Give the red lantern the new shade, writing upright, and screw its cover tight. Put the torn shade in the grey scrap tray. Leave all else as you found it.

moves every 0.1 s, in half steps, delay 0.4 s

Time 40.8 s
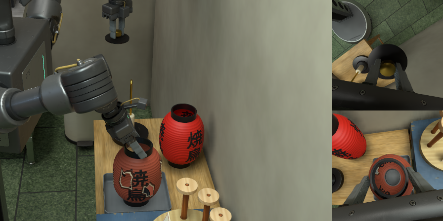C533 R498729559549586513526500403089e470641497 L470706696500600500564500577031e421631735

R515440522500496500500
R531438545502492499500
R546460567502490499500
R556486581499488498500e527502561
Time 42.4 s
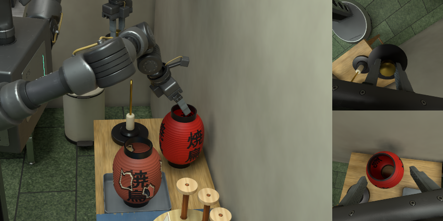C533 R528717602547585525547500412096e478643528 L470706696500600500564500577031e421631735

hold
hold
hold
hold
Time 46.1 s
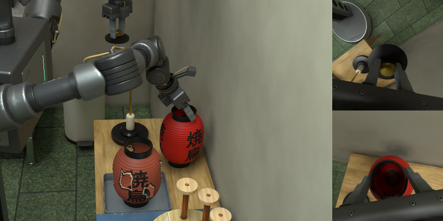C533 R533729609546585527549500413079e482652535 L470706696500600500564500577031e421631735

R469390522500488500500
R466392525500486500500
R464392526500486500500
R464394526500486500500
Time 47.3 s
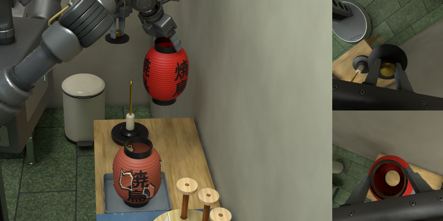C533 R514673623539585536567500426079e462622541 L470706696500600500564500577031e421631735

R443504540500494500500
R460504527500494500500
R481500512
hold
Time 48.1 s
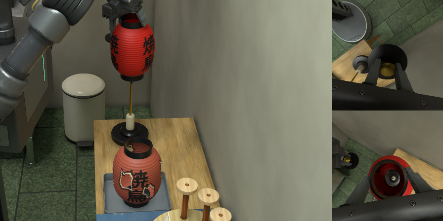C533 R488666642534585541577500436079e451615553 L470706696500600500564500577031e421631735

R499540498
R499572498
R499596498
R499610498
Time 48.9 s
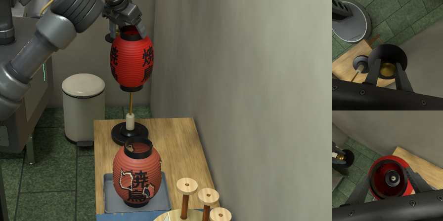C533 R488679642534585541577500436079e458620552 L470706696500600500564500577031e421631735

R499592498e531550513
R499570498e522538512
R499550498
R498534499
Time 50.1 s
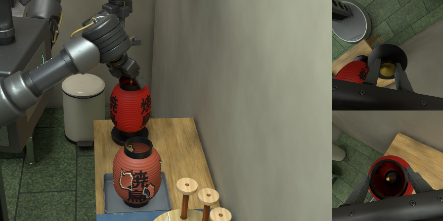C533 R488723642534584541577500436080e474642557 L470706696500600500564500577031e421631735

hold
hold
hold
R500498500500500500516
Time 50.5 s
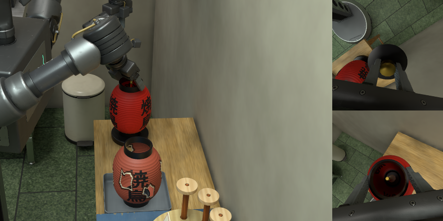C533 R488725642534585541577500436080e474643557 L470706696500600500564500577031e421631735

hold
hold
hold
R500496500
R500476500
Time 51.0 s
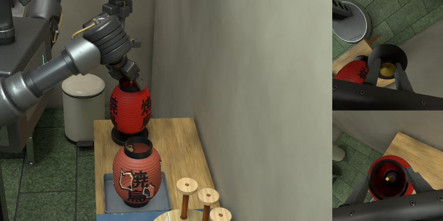C533 R488724642534585541577500436095e474643558 L470706696500600500564500577031e421631735

R499452496 L501498496
R498430480500502500500 L507500475e507478481
R498424459500504500500 L514500450
R499442427501506502500 L520500421
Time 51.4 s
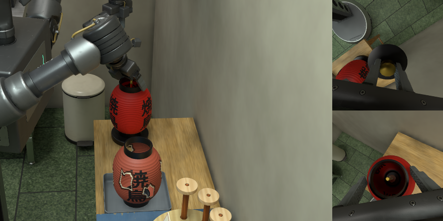C533 R488724642534585541577500436096e474643558 L470706696500600500564500577031e421631735

R498470404499508502500 L526500402
R496488392499510502500e496476413 L530504394
R496492392498510501500e491478411 L532504394e582480441
R495492395498510501500e489484409 L530504394e594502450
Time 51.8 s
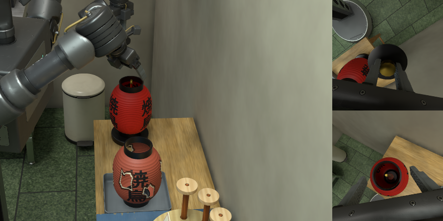C533 R487710637535585540576500435096e471636552 L472707690500600500564500577031e423627731

R495492395497510503500e486490408 L529504397498500499500e598514451
R496492392497510503500e483490405 L529502397e600518444
R496494392499510502500e479494404 L528504399e594522440
R496494392499510502500 L524514413e583526443
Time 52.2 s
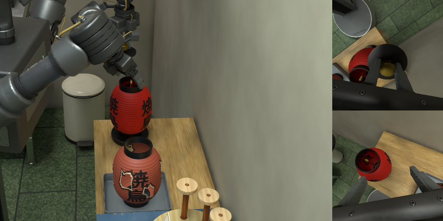C533 R487707612537585537570500429096e469630529 L479707665500600501564500577031e443619715

R495492395498510501500 L517526434e582544460
R495492408498510501500 L510532464e567552481
R495494424498508501500 L504534486e546544494
R495496443497506503500 L500522500
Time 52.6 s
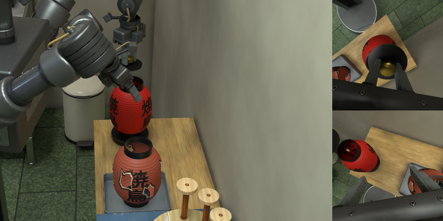C533 R486705590538586534565501424096e465628508 L485709645500600501564500577031e462623703

R498496459
R497498478
hold
hold
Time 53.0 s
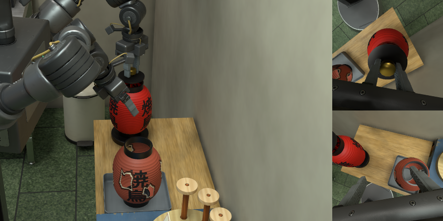C533 R485704573540587530560500420096e459630492 L487715641500600500564500577031e473631700

hold
hold
R499498498 L499504498
L499510498
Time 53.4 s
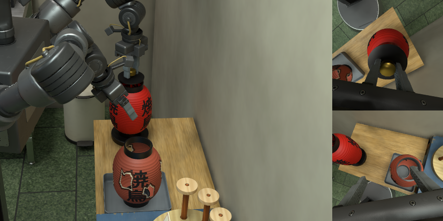C533 R485704570539587530560500420096e457630490 L486715640500600500564500577031e472631700

L500514500
L501514502
hold
hold
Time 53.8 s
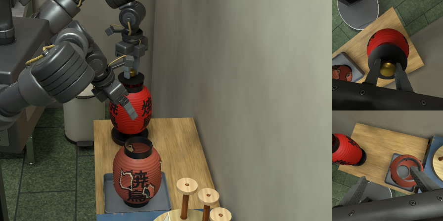C533 R485703570539587530560500420096e457630490 L486716641500600500564500577031e473631700

L499502498
hold
hold
R500500500 L499502498500544500500e504504501
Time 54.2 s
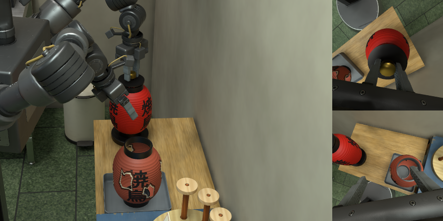C533 R485703570539587530560500420096e457630490 L486718641500600500564500577031e474633700

L499502498500590500500
L499502498500612500500e502504501
L499502498500614500500
L499502498500614500500e502504499
L499502498500616500500
L499502498500614500500e502502499
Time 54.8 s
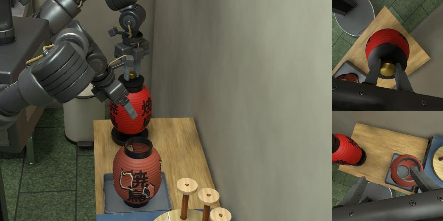C533 R485703570539587530560500420096e458630490 L486718641500600500589500545031e474633700

L499502498500614500500
L499502498500616500500e504504499
L499502498500616500500
L499502498500614500500e502502499
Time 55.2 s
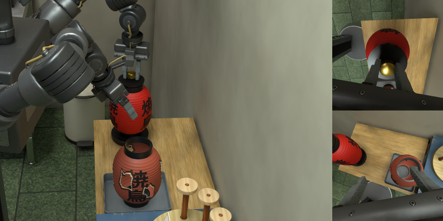C533 R485703570539587530560500420096e457630490 L486718641500600500597500476031e474633700

L499502498500616500500
L499502498500614500500e502504501
L499502498500614500500
L499500498500614500500e502502501
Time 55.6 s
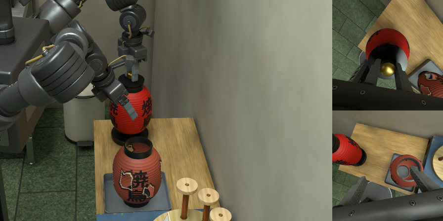C533 R485703570539587530560500420096e457630490 L487718641500600500550500413031e474633700

L499500498499614498500
L499500498499614498500e501500502
L499500498500614500500
L499500498500614500500e502502501
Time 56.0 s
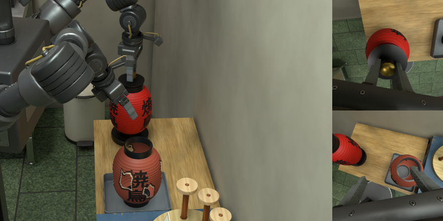C533 R485703570539587530560500420096e457630490 L487718641500600500471500404031e474633700

L499500498500614500500
L499500498500614500500e501502502
L499500498500614500500
L499500498500614500500e501502502
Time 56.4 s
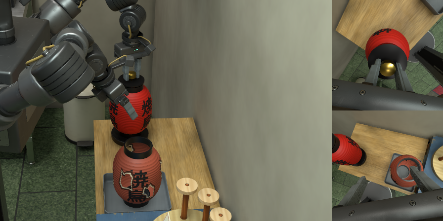C533 R485703570539587530560500420096e457630490 L486718641500600500410500456031e474633700

L499500498500612500500
L499500498500612500500e503504503
L499500498500606500510
L499500498500572500500
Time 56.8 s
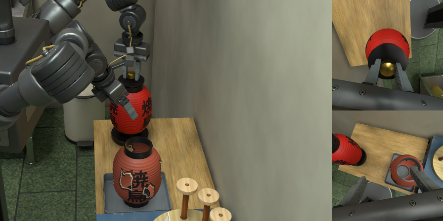C533 R485703570539587530560500420096e457630490 L486718641500600500407500535031e474633700

L499500498500522500500
L500498500500462500500e501502504
L501498502500416500500
L501500502500394500500e501502502
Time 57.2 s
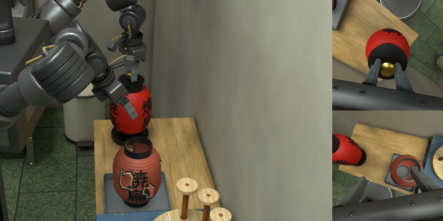C533 R485703570539587530560500420096e457630490 L486718641500600500460500592031e474633700

L500500500500388500500
L498500499500388500500e501502502
L498500499500388500500
L500500500500388500500e502502501
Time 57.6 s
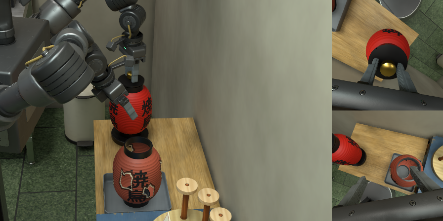C533 R485703570539587530560500420096e457630490 L487718641500600500437500578041e474633700

L501500502499388498500
L500500500499388498500e501502502
L500500500500388500500
L500500500500388500500
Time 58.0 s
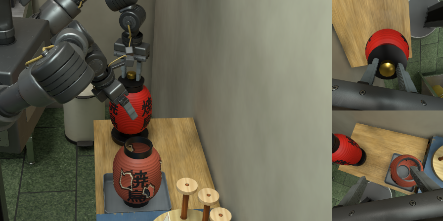C533 R485703570539587530560500420096e457630490 L486718641500600500402500519041e474633700

L500500500500390500500e501500502
L500500500500388500500
L500500500500388500500e504504501
L500500500500388500500
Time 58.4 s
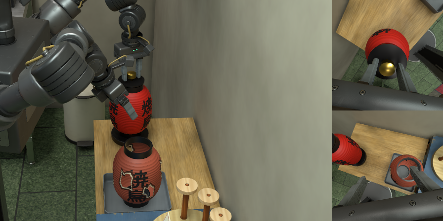C533 R485703570539587530560500420096e457630490 L486718641500600500419500442041e474633700

L500500500500388500500
L500498500500388500500e499500502
L500498500500388500500
L500500500500388500500e502504501
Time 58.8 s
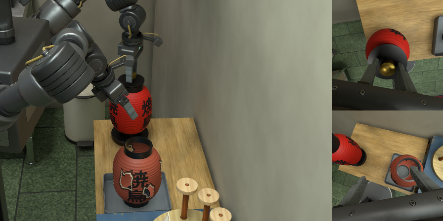C533 R485703570539587530560500420096e457630490 L486718641500600500486500401041e474633700

L500500500500390500500
L500500500500388500500e501502502
L500500500500388500500
L499500498500388500500e503502503
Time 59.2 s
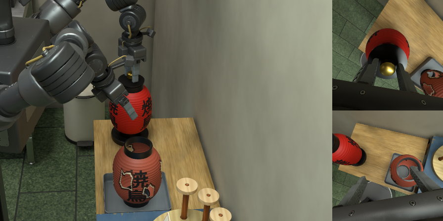C533 R485703570539587530560500420096e457630490 L487718641500600500569500428041e474633700

L500500500500388500500
L500500500500388500500
L500500500500396500460e499500502
L498500501500436500500
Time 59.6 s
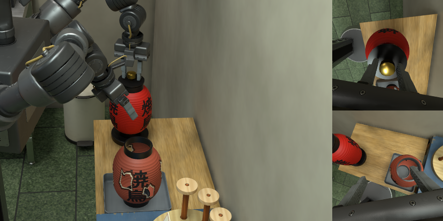C533 R485703570539587530560500420096e457630490 L487718641500600500600500499041e474633700

hold
hold
hold
hold
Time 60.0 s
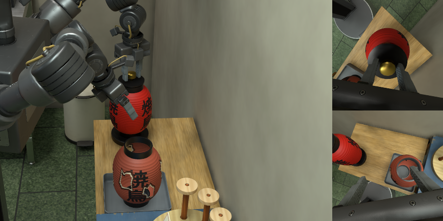C533 R485703570539587530560500420096e457630490 L487718641500600500578500563041e474633700

hold
L500500500500546500500
L500500500500590500500e501502502
L500500500500610500500
L500500500500610500500e502502501
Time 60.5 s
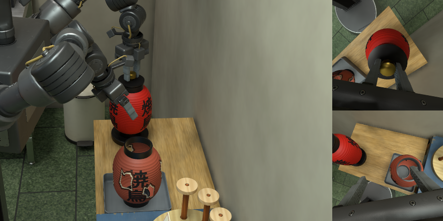C533 R485703570539587530560500420096e457630490 L487718641500600500571500570031e474633700

L500500500500610500500
L500500500500610500500e501502502
L500500500500612500500
L500500500500610500500e502502499
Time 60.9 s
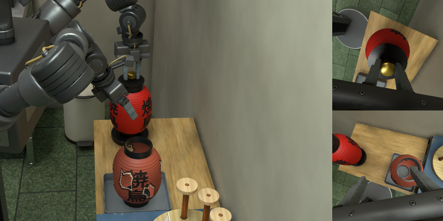C533 R485703570539587530560500420096e457630490 L486718641500600500599500517031e474633700

L500500500500610500500
L500500500500612500500e502502499
L500500500500610500500
L500500500500610500500e502502499
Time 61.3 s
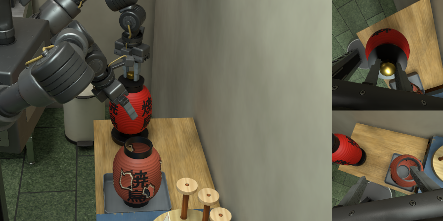C533 R485703570539587530560500420096e457630490 L486718641500600500581500441031e474633700

L500500500500610500500
L500500500500610500500e502502499
L500500500500610500500
L500500500500610500500e500502500
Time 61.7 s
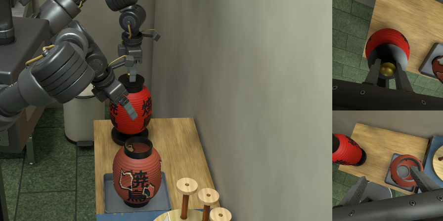C533 R485703570539587530560500420096e457630490 L486718641500600500515500401031e474633700

L500500500500610500500
L500500500500610500500e502502499
L500500500500612500500
L500500500500612500500e502502499
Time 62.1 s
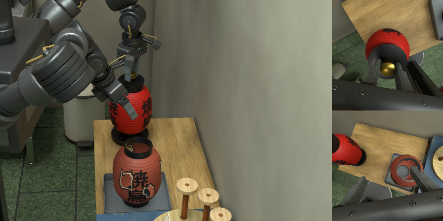C533 R485703570539587530560500420096e457630490 L486719641500600500432500427031e474633700

L500500500499610498500
L500500500499612498500e500502500
L500500500500610500500
L500500500500610500500e502502499
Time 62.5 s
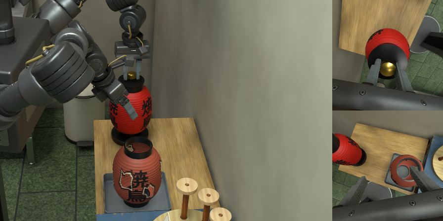C533 R485703570539587530560500420096e457630490 L486719641500600500400500498031e474633700

L500500500499610498500
L500500500499604498510e501502502
L500500500500570500500
L500500500500524500500
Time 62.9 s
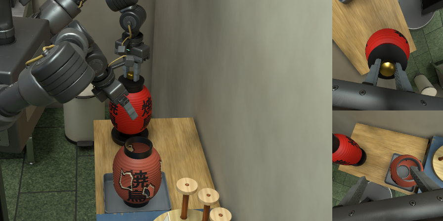C533 R485703570539587530560500420096e457630490 L486719641500600500422500563031e474633700

L500500500499462498500
L499500498499416498500e499500502
L499500498500394500500
L500500500500388500500e501502502
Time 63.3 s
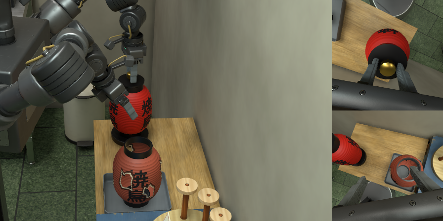C533 R485703570539587530560500420096e457630490 L487719641500600500471500596041e475634700

L500498500500386500500
L500500500498388501500e501502502
L500500500500388500500
L500500500500388500500e502502501
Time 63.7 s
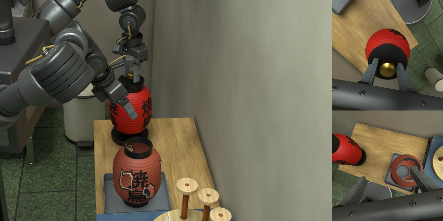C533 R485703570539587530560500420096e457630490 L486719641500600500423500564041e474633700

L500500500500388500500
L500500500500388500500e501504502
L500500500500388500500
L500500500500388500500e501502502
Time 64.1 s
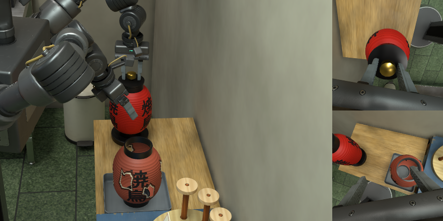C533 R485703570539587530560500420096e457630490 L487719641500600500401500488041e474633700

L500498500500388500500
L500500500500388500500e501500502
L498500501500388500500
L498500501500386500500e502502499
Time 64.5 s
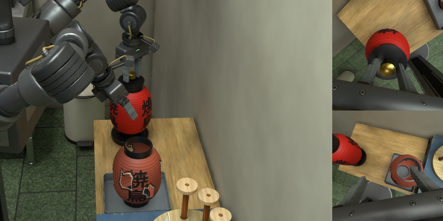C533 R485703570539587530560500420096e457630490 L487719641500600500440500420041e474633700

L500500500500388500500
L500500500500390500500e502502499
L500500500500390500500
L500500500500388500500e500502500
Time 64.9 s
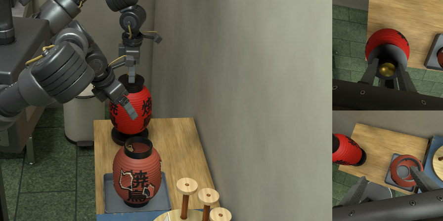C533 R485703570539587530560500420096e457630490 L487719641500600500517500401041e474633700

L500498500500388500500
L500498500500388500500e502502499
L500500500500388500500
L500502500500388500500
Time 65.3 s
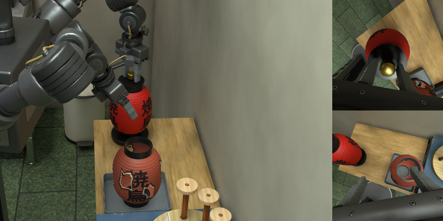C533 R485703570539587530560500420096e457630490 L487719641500600500582500443041e474633700

L500500500500388500500e502502499
L499498498500396500460
L500500500498436501500
L500500500
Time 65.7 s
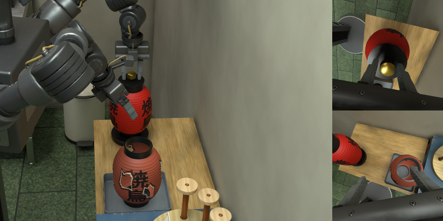C533 R485703570539587530560500420096e457630490 L487719641500600500598500521041e474633700

hold
hold
hold
hold
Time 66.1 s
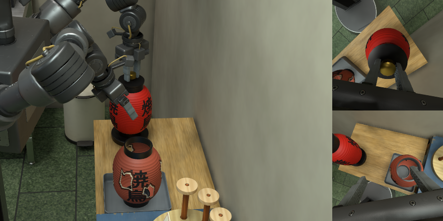C533 R485703570539587530560500420096e457630490 L487719641500600500570500571031e474633700

L498500501500546500500
L498500501500590500500e502502499
L498500501500610500500
L500500500500608500500e502504499
L501500502500612500500
L501500502500612500500e502502499
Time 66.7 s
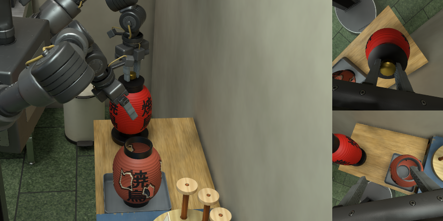C533 R485703570539587530560500420096e457630490 L487719641500600500578500563031e474633700

L501500502502610499500
L501500502500610500500e502502499
L501500502500610500500
L502500501499610498500e499502498
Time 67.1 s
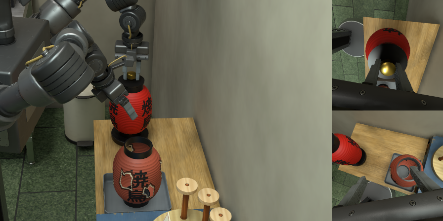C533 R485703570539587530560500420096e457630490 L486719641500600500598500478031e474633700

L502500499499610498500
L502500499499612498500e502502499
L502500499499612498500
L502500499499612498500e500502500
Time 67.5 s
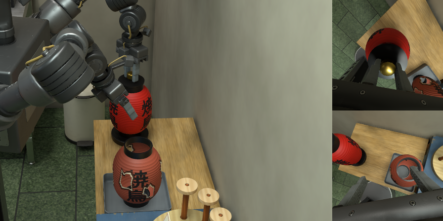C533 R485703570539587530560500420096e457630490 L486719641500600500561500421031e474633700

L502500499499610498500
L502500499499610498500e500502500
L502500499499610498500
L501500498500612500500e502502501
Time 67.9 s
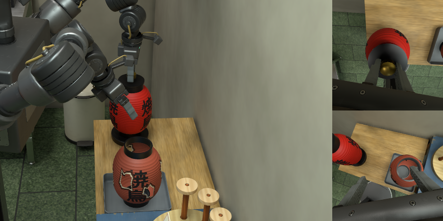C533 R485703570539587530560500420096e457630490 L486719641500600500485500401031e474633700

L501500498500612500500
L501500498500612500500e502504501
L501500498500610500500
L501500498500610500500
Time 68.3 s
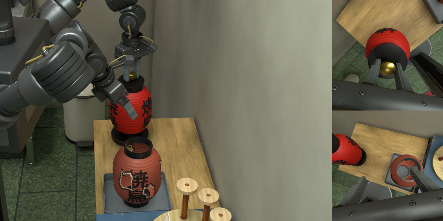C533 R485703570539587530560500420096e457630490 L486719641500600500419500441031e474633700

L499500498500610500500e502502501
L499500498500612500500
L499500498500612500500
L499500498500604500510e500502500
